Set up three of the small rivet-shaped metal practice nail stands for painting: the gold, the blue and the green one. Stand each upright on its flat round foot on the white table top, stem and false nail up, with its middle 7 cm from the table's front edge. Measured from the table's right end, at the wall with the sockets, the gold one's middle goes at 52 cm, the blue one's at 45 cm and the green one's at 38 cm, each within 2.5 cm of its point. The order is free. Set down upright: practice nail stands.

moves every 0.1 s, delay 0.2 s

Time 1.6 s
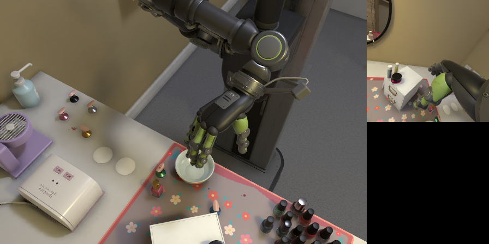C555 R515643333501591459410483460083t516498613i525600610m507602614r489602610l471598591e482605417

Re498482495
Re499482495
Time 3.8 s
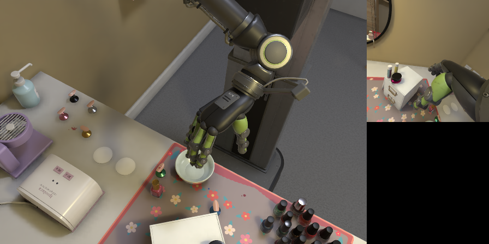C555 R515643333501591459410483460083t516498613i525600610m507602614r489602610l471598591e482572403

hold
hold
Ri498500500m499487500r500495502l500499500
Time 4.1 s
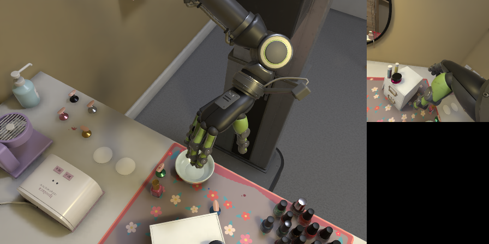C555 R515643333501591459410483460083t516498613i525600610m507602614r489602610l471598591e482571403

Ri495500500m499464491r499472501l500486505
Ri494500499m499453472r499448484l502461501
Ri494500499m500464458r499451459l504450481
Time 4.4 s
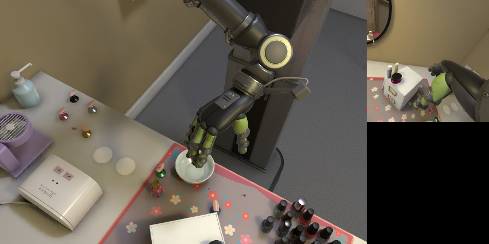C555 R515643333501591459410483460083t516498613i524600610m506594615r489598611l471596592e482571403

Ri498501500m500484468r499476456l503463464
Ri498501500m501496486r500496471l502485469
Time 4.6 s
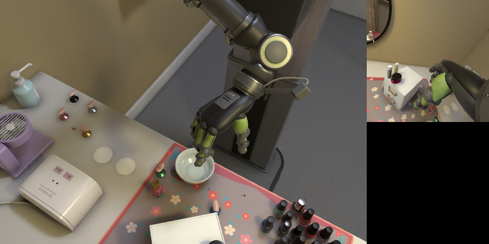C555 R515643333501591459410483460069t516498613i521600609m506566604r488571610l471580596e482571403

Rm501499495r501502488l500500484
Ri499499500l500500495
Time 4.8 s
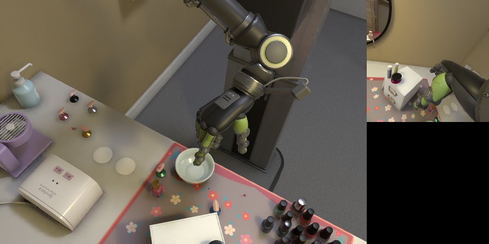C555 R515642333501591459410483460061t516498613i518601609m506550574r487545571l474543568e482571403

R500504501t500505500i499495501l500500497
R500515502501501499500t500511500i499491503
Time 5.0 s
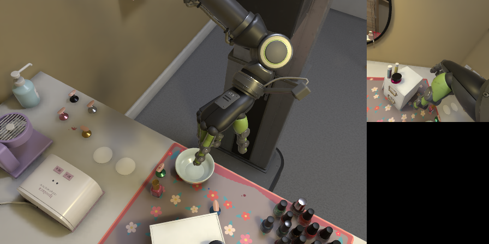C555 R515642333501591459410483460061t516498613i517600609m506550572r488546565l474544560e482571403

R501529504501501497500t500512500i500491503
R501541504502502495500t500511500i500494502
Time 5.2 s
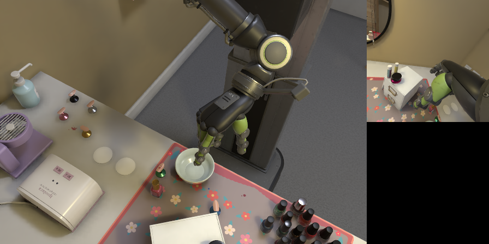C555 R515644333501591459410483460056t516501614i517597610m507550571r488546564l474544559e482571403

R500550506503503493500t500511500i500492502
R500554506503503492500t500510500i500489502
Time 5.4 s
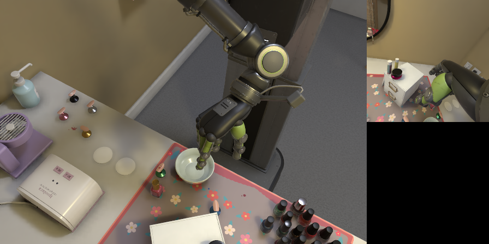C555 R515651334503592460409486461046t516509614i517592611m507550571r488546564l474544558e482573401

R500556507503503492500t500509500i500489501
R500555507503503492500t500507500i501489501
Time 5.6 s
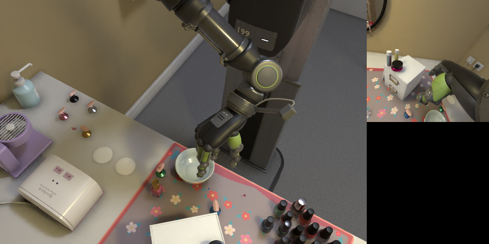C555 R515662335507592462407492463037t516515614i517587612m507550571r488546564l474544558e482577397

R500553506503503493500t500507500i500495500
R501550506503503493500t500501499i500495500
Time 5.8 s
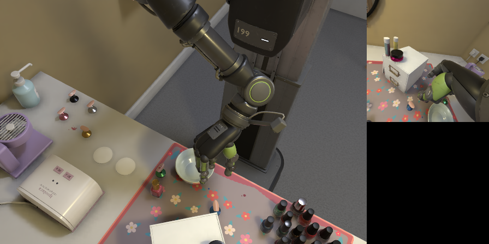C555 R515674336511593464406498465028t516520614i517578613m507550571r488546564l474544558e482583393

R501544506502502494500t501516496i502482498m500500498r500500498l500500499
R500535505502502496500t500502500i500501500m500501500r500500499l500501500
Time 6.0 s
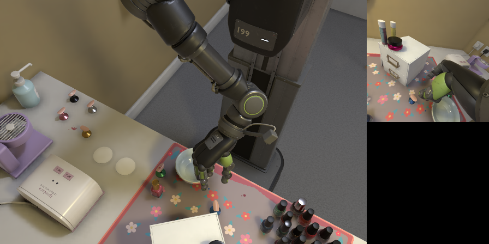C555 R515682337515593465406502466023t516523614i518575613m507550571r488546564l474544558e483590390

R500522503501501498500t500500501l500500501
R501509501m500500501r500500501l500500501
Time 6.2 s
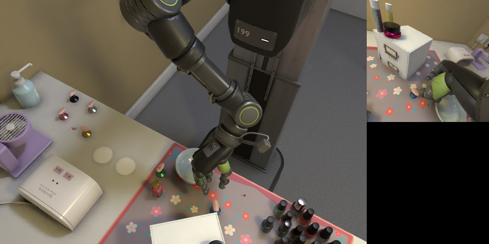C555 R516694339519592467405508468011t517530612i519565613m507550570r488546563l474544557e483596388

R501502501
Ri500501500
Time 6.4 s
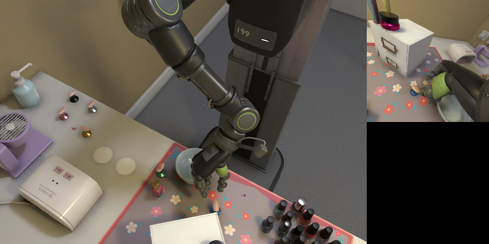C555 R515698339520592467405509469016t516529613i518570613m507550571r488546563l474544558e483599387

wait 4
R501498500
hold
hold
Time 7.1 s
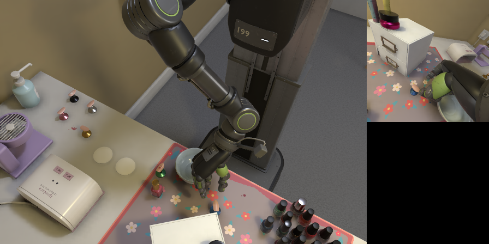C555 R516698339520592467405509469019t516526614i518574613m507550571r488546564l474544558e483600387

hold
R502509498
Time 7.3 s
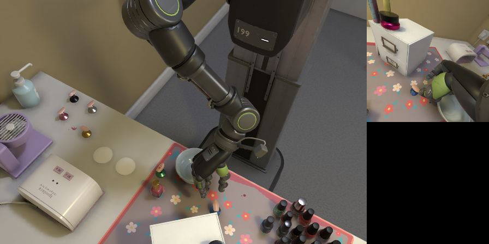C555 R516698339520592467405509469019t516526614i518574613m507550571r488546564l474544558e483600387

R503517495
R505522493
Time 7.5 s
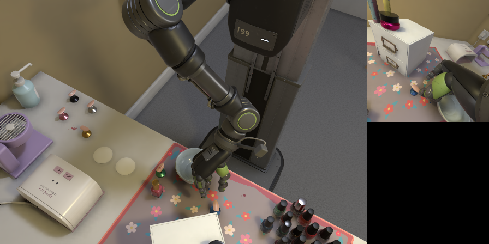C555 R516698339520592467405509469019t516526614i518574613m507550571r488546564l474544558e483600387

R505521492
R505518494
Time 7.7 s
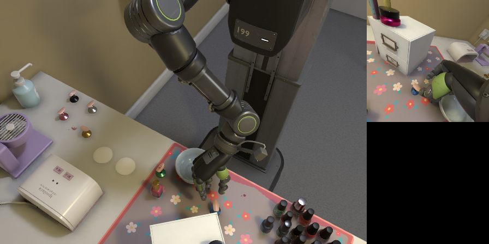C555 R516702338520592467405509469019t516526614i518574613m507550571r488546564l474544558e485602386

R504515495
R503511496
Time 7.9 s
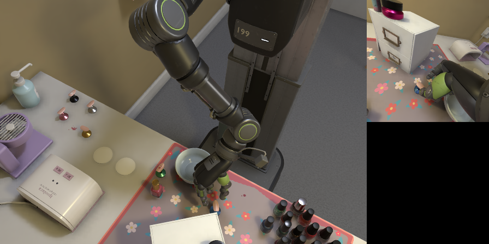C555 R517706336520592467405509469019t516526614i518574613m507550571r488546564l474544558e487606384

R502508497
hold
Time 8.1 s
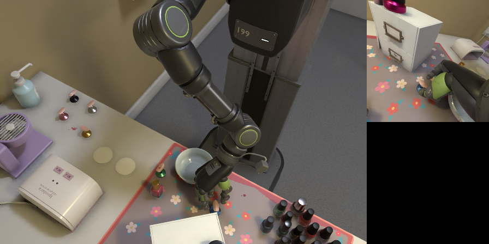C555 R518710335520592467405509469019t516526614i518574613m507550571r488546564l474544558e488609383

R501501500
hold
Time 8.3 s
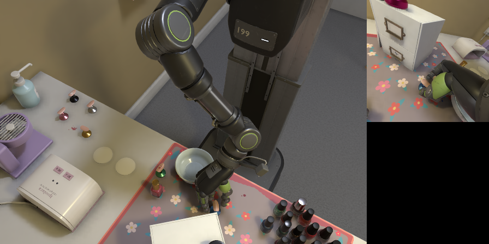C555 R518711334520592467405509469019t516526614i518574613m507550571r488546564l474544558e489611383

Rt500507500i500497500
Rt500512500i501492500
Rt500512499i501491499
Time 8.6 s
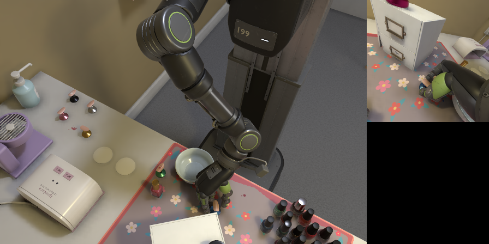C555 R518712334520592467405509469019t516526614i518574613m507550571r488546564l474544558e489611383

Rt500506500i501490499
Rt500504500i500499500
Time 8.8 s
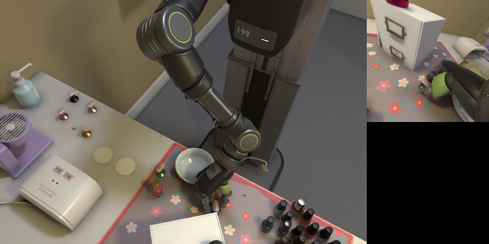C555 R518712334520592467405509469013t516532614i518571613m507550571r488546564l474544558e489611383

Rt500501500i500503501
Rt501506498i500501500m500500499r500500499l500500499
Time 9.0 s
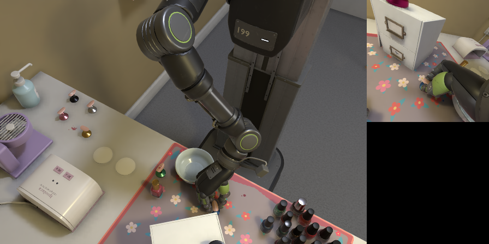C555 R518712334520592467405509469004t516537613i519565612m507550571r488546564l474544558e489611383

Ri500498500m500500497r500500498l500500498
R500497500t500506498i500496499
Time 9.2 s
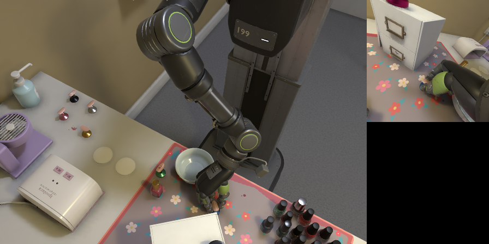C555 R518712334520592467405509469004t516538614i519566613m507550571r488546564l474544558e489611383

R501494500m500500497r500500498l500500498
R501488500t500505499m500500497r500500498l500500498
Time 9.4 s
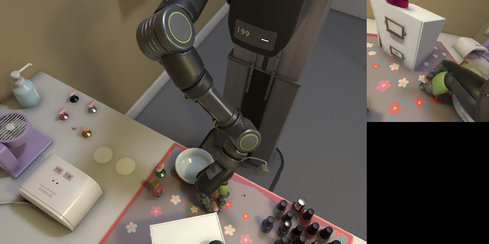C555 R518712334520592467405509469002t516539613i519566613m507550571r488546563l474544558e489611383

R501482500r500500498
R500479500r500500498
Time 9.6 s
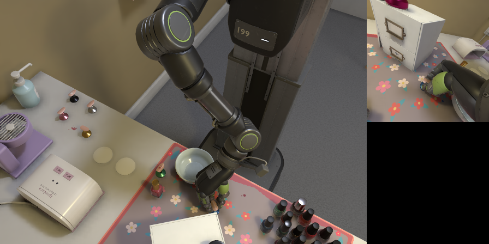C555 R518711334520592467405509469001t516540613i519565613m507550568r488546562l474544556e489610383

R500480501
R501485500e493491504
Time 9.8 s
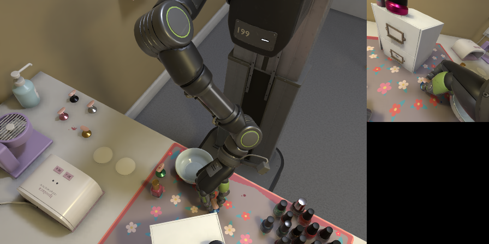C555 R518707334520592467405509469001t516540613i519566612m507550566r488546560l474544555e488608383

R501492500
hold
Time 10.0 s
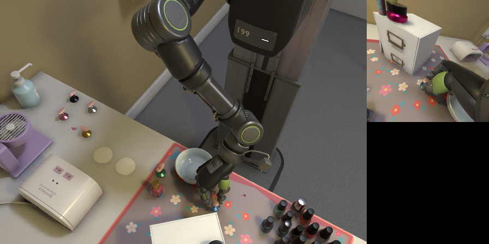C555 R518703334520592467405509469001t516541613i519566613m507550566r488546559l474544555e487605384

hold
R494494506500503500500
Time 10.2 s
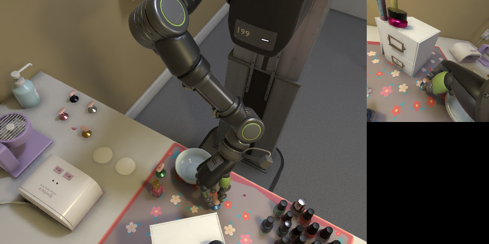C555 R518701334520592467405509469001t516541613i519566613m507550566r488546559l474544555e486604385

R486489514500506500500
R477486523500510500500
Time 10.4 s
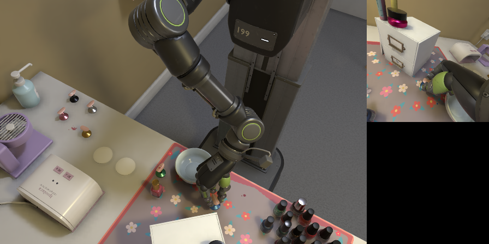C555 R518701334520592467405509469001t516541613i519566613m507550566r488546559l474544555e486604385

R469488530500514500500
R465492534500517500500
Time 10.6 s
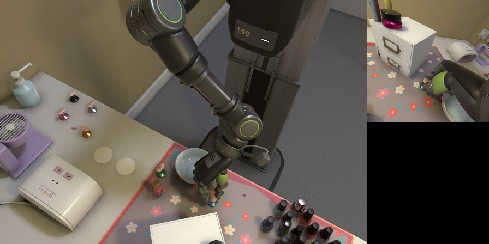C555 R516699337518592466404509473001t516541613i519566613m507550566r488546559l474544555e484602386

R463495535500519500500
R464497534500519500500t502504499l500501499
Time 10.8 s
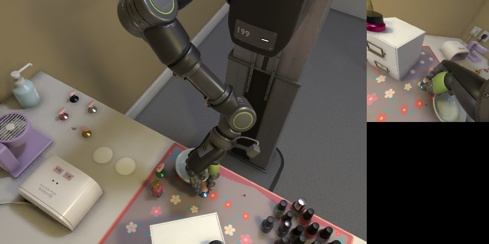C555 R509696343515592465402509482001t516541613i519566613m507550566r488546559l474544555e480599389

R465499533501519500500
R467499532501519500500
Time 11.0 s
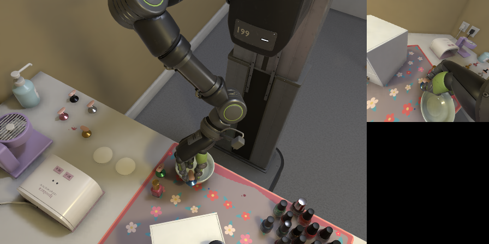C555 R503696348512592463401510492001t516541613i519566613m507550566r488546559l474544555e475597393

R468499531500519501500
R468500531500520501500
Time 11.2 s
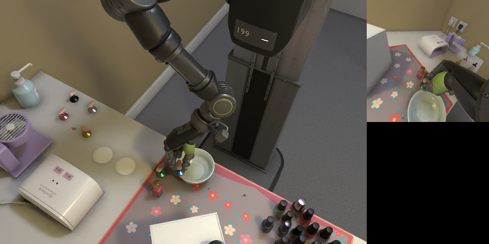C555 R496695355507592462401510505001t516541613i519566613m507550566r488546559l474544554e471596397

R467501531500519500500
R466501532501519500500
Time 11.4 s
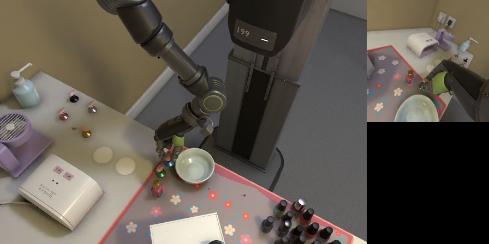C555 R487695363501592461403510522001t517541613i519566613m507550566r488546559l474545554e468596401

R467502532501519500500e483501527
R466504532500519501500
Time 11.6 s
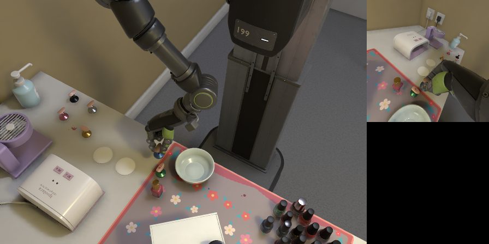C555 R480695370495592461407510536001t517541613i519566613m507550566r488546559l474545554e464595406

R466507532500518501500
R469512529500516501500
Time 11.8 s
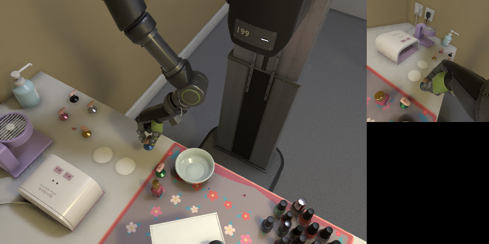C555 R473696376491592463413510548001t517541613i519566613m507550566r488546559l474545554e461595411

R474517524500514500500
R482521518501511500500
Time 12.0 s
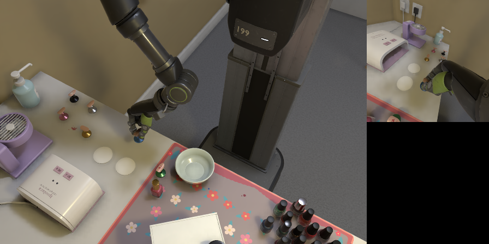C555 R465697383485592464420510559001t517541613i519566613m507550566r488546559l474545554e458596417

R489523512501509500500
R495522505
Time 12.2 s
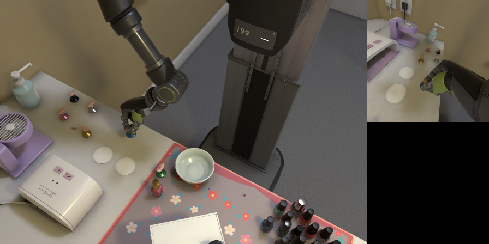C555 R459701389482592466426510567001t517541613i519566613m507550566r488546559l474545554e456597421

R499519501
R501514500
